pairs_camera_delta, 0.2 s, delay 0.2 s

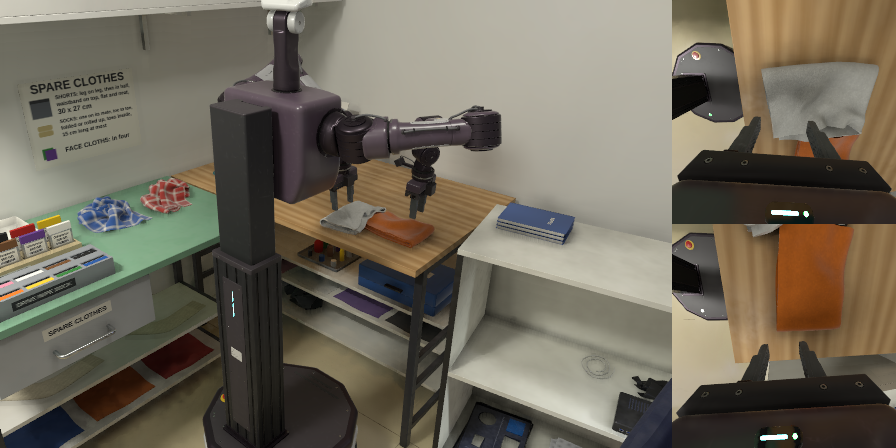R 257 -40 1772, -5 84 54, 58 -42 70, 42. L 23 -73 1907, 5 86 50, 70 -39 60, 66. Base. Camera 1661, 2 -90 -43

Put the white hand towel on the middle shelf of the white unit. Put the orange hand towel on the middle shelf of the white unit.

R: position x=+4 y=-1 z=+6 rotation rx=+0.2 ry=-12.4 rz=-7.5 grip=+3 | L: position x=-3 y=-18 z=+13 rotation rx=-0.1 ry=+12.4 rz=+7.4 | base forward=+0 left=+0 turn_left=+0.0
